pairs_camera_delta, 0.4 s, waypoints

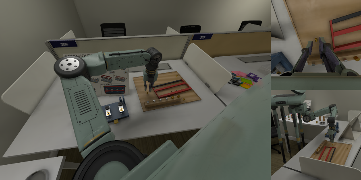R 90 -13 650, -1 67 75, 100 -2 3, 20. Base. Head -32 48. Camera 542, 0 -67 -74

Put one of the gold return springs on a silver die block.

position x=-1 y=+26 z=+27 rotation rx=+0.0 ry=+0.7 rz=+0.0 | base forward=+0 left=+0 turn_left=+0.0
